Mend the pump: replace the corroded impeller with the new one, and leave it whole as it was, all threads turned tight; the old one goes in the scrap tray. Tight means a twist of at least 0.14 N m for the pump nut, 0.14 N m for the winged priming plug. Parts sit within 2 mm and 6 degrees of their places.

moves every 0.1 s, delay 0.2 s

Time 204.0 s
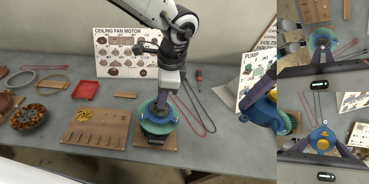C547 R594576307500600500599500488108e628525242 L520590321500600500520500598018e457486303 E515548

L499500500500556500500
L499500500500557500500
L500500499500557500500
L500499499500556499500
L499499500500556499500e493511508
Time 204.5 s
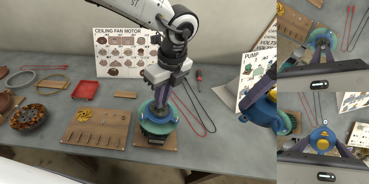C547 R594576307500600500599500488108e628525242 L521590321500600500595500531018e452494311 E515548

L499500500501557500500
L500500499501557500500
L500500499500556500500
L499500500500556500500
L499500500500556500500
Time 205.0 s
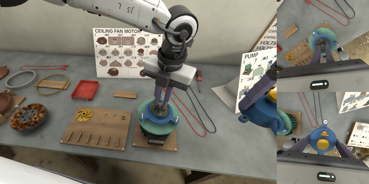C547 R594576307500600500599500488108e628526242 L521590321500600500571500430018e448502315 E515548

L499500499500557500500e497509504
L500499499500557500500
L500499499500556500500
L499500500500556500500
L499500500500557500500
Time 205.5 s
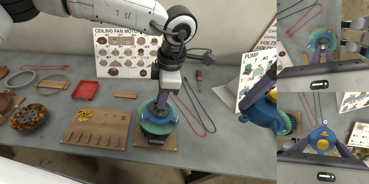C547 R594576307500600500599500488108e628526242 L521590321500600500471500404018e447508318 E515548

L500500500500557500500e499509503
L500500499500556500500
L499500499500556500500
L499500499500557500500e500507502
L500500500501557500500
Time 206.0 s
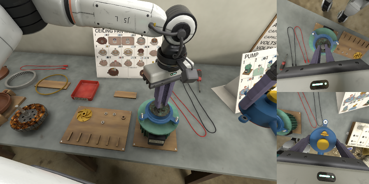C547 R594576307500600500599500488108e628526242 L521590321500600500402500481018e445514320 E515548

L500499500501552500482
L499499499500532500500
L499500499500511500500
hold
L500499499500496500500
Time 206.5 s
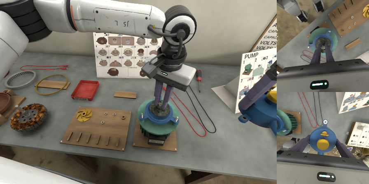C547 R594576307500600500599500488108e628526242 L520590321500600500420500560012e445517321 E515548

L500499499500476500500
L500499499500454500500e502492498
L500499499500445500500
L500499499500444500500
L500499499500443500500e502490497
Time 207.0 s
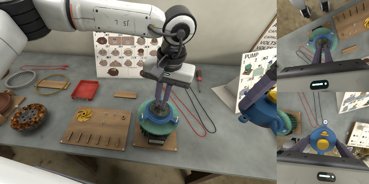C547 R594576307500600500599500488108e628526242 L521590321500600500402500517012e446514320 E515548

L500499499500443500500
L500499499500443499500
L500499499500444499500e501489496
L500499499500444500500
L500499499500443500500
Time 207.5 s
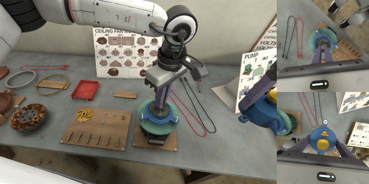C547 R594576307500600500599500488108e628526242 L520590321500600500439500421012e447509318 E515548

L500499499500443499500
L500499499500444499500e503487495
L500499499500444500500
L500499499500443500500
L500499499500443500500
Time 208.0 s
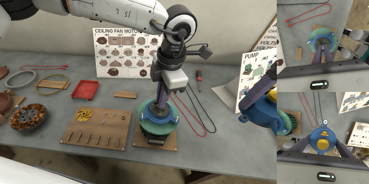C547 R594576307500600500599500488108e628526242 L521590321500600500542500409012e448503316 E515548

L500499499500444500500e506486492
L500499499500444500500
L500499499500443500500
L500499499500443500500
L500499499500444500500
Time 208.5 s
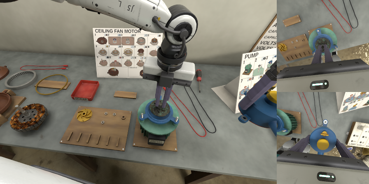C547 R594576307500600500599500488108e628526242 L520590321500600500600500495012e451496312 E515548

L500499499500444500500e511483487
L500499499500443500500
L500499499500443500500
L500499499500448500500
L500499499500468500500
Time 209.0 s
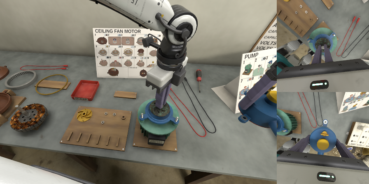C547 R594576307500600500599500488108e628526242 L521590321500600500550500587012e456487305 E515548

L500499499500489500500
hold
hold
L500499499500501500510
L500499499500500500506
hold
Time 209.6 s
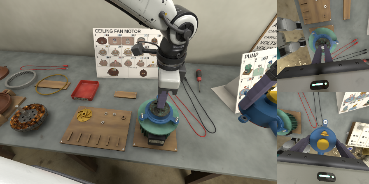C547 R594576307500600500599500488108e628526242 L520590321500600500512500599012e458485303 E515548

hold
L499500500500514500500
L499500500500537500500
L499500500500551500500
L499500500500556500500
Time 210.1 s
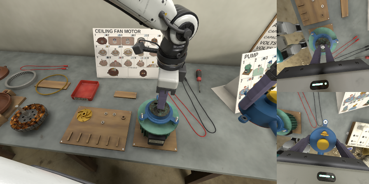C547 R594576307500600500599500488108e628526242 L521590321500600500538500593018e456487305 E515548

L499500499501557500500
L499500499501556500500
L499500500500556500500
L500500500500557500500
L500499500500557500500
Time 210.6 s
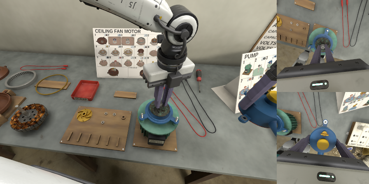C547 R594576307500600500599500488108e628526242 L521590321500600500600500510018e451496312 E515548

L499499499500556500500e495511506
L499500499500556500500
L499500499500557500500
L499500499500557500500
L500500500500556500500
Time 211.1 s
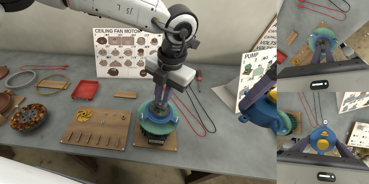C547 R594576307500600500599500488108e628526242 L521590321500600500554500416018e448503316 E515548

L500500499500556500500e497509504
L500499499500556500500
L499499499500557500500
L499500500500557500500
L500500500500556500500e498509503
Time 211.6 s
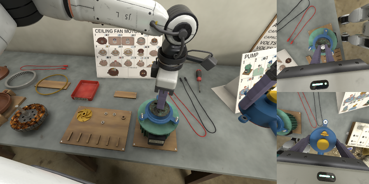C547 R594576307500600500599500488108e628526242 L521590321500600500451500413018e446509319 E515548

L500500500500556500500
L499500499500557500500
L499500499500557500500e499507502
L499500499500556500500
L500499500500556500500
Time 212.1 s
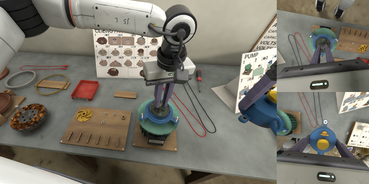C547 R594576307500600500599500488108e628526242 L521590321500600500401500514018e445515320 E515548

L500499500500544500482
L499500500500521500500
L499500499
hold
hold
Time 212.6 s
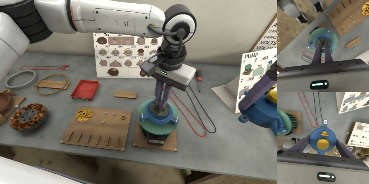C547 R594576307500600500599500488108e628526242 L521590321500600500421500561012e445517321 E515548

hold
L500500499500487500500
L500500499500466500500e501492498
L500500499500452500500
L500500499500447500500
L500500498500446500500
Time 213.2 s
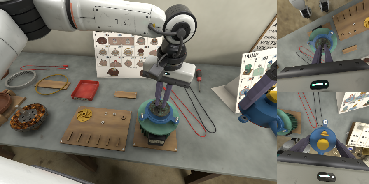C547 R594576307500600500599500488108e628526242 L521590321500600500402500520012e446515320 E515548

L500500498500447500500
L500500498500447500500e502490497
L500500499500446500500
L500500499500446499500
L500500499500447499500
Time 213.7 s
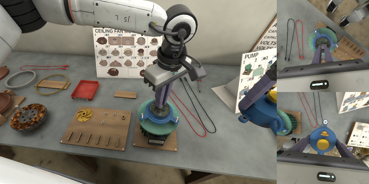C547 R594576307500600500599500488108e628526242 L520590321500600500433500426012e446510319 E515548

L501500499500447500500e503488495
L501500499500446500500
L501500499500446499500
L501500499500447499500
L501500499500447500500e504487494
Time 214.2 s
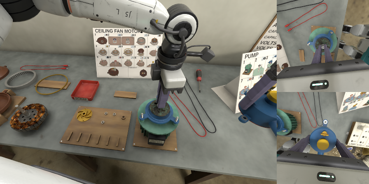C547 R594576307500600500599500488108e628525242 L520590321500600500539500408012e447505317 E515548

L501500499500447500500
L500500499500447499500
L500500499500446499500
L500500499500446500500
L500500499500447500500e508485490
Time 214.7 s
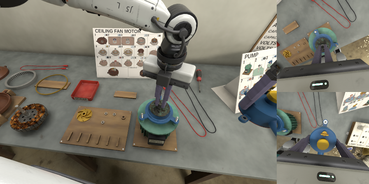C547 R594576307500600500599500488108e628526242 L520590321500600500597500475012e449498313 E515548

L500500499500447500500
L500500499500446500500
L500499499500448500500
L500499499500452500500
L500498499500454500500
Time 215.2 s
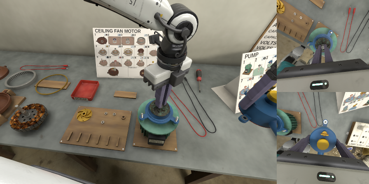C547 R594576307500600500599500488108e628525242 L521590321500600500571500570012e453490308 E515548

L500497499500455500500
L499497500500466500500
L499498499500484500500
hold
L499500500
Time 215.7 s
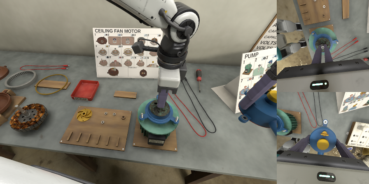C547 R594576307500600500599500488108e628525242 L521589321500600500513500599012e457485303 E515548

hold
L499493500
L498482500500501500500
L491478500500512500500
L480485501500531500500
L470494502500544500500
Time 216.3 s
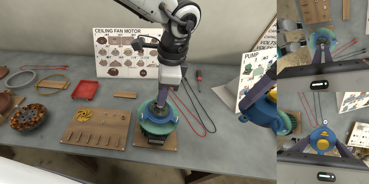C547 R594576307500600500599500488108e628525242 L519583321500600500520500598012e453483302 E515548

L465498503500548500500
L465499503500548500500
L465500502500548501500
L466500502500548501500e465511503
L467500503500548500500e466511501
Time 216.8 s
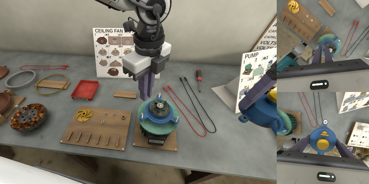C547 R594576307500600500599500488108e628525242 L501581323500600500589500546012e431488307 E515548

L468501503500548500500
L469504502501548501500
L472506502501548501500
L475507502500548500500
L476510501499548500500e477517498
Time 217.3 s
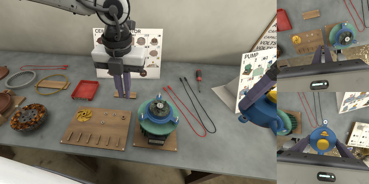C547 R594576307500600500599500488108e628526242 L485583324500600500594500465012e413497307 E515548

L478513501500548500500e481514497
L478523502501537501500
L476538502500518501500
L480551502500505500500
L488557501
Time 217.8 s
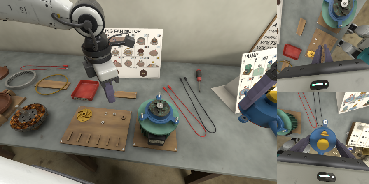C547 R594576307500600500599500488108e628526242 L471595326499600500539500408012e402507307 E515548

L495559500e501532511
L499558500e505534512
L500552500e506535510
L500541499e503530506
L500529500e504520504
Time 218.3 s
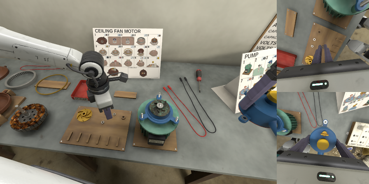C547 R594576307500600500599500488108e628525242 L468624326499600500539500408012e403525313 E515548

L500519500e504511503
L500511499e503504502
hold
L500502500500500500511
hold
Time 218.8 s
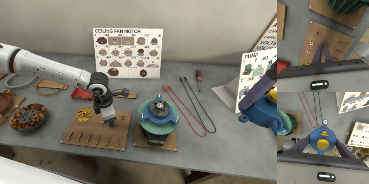C547 R594576307500600500599500488108e628526242 L468636326500600501539501408012e404531314 E515548

hold
hold
hold
hold
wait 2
L499489500
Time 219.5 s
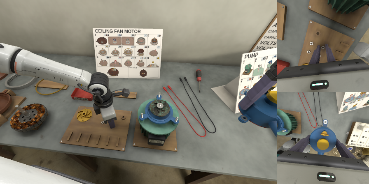C547 R594576307500600500599500488108e628526242 L468637326500600500539500408023e405531314 E515548

L499475500
L500459500
L500449499
L500443499e488475489
L501442499e493474490
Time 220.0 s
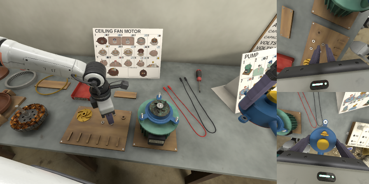C547 R594576307500600500599500488108e628526242 L468617326500600501539501408023e400524311 E515548

L505442499e499475493
L512444498499500500513e507476497
L526451497e520475504
L538460495
L548473494
